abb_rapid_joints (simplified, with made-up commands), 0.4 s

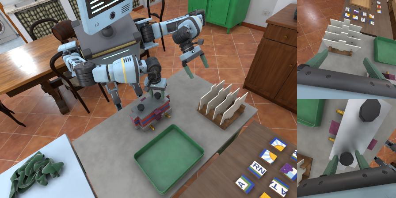R joints 132 -8 -99 73 106 -83 119, 472 117 138, 0 0 -100, -64 -77 0, 52. L joints 140 74 -96 130 66 -83 -110, 504 362 231, 63 16 -76, 25 -97 1, 110. Torso joints 391. Base. Camera 1068 -92 810, -66 17 -73, 39 91 -14
T_ROB_R: MoveAbsJ [131.7,-7.7,-99.5,73.5,106.1,-83.2,118.8], v10, fine, tool0;
T_ROB_R: g_MoveTo 52.2;
T_ROB_L: MoveAbsJ [139.6,74.3,-96.3,129.7,65.8,-83.0,-109.6], v10, fine, tool0;
T_ROB_L: g_MoveTo 110.0;
Set_torso [391.0];
Set_base [0.0,0.0,0.0];

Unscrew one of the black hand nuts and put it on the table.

T_ROB_R: MoveAbsJ [134.0,-7.9,-101.7,73.5,109.1,-81.3,154.3], v30, fine, tool0;
T_ROB_R: g_MoveTo 28.1;
T_ROB_L: MoveAbsJ [139.9,74.3,-96.0,129.6,66.1,-83.2,-109.8], v10, fine, tool0;
Set_torso [389.3];
Set_base [-0.1,0.1,0.0];
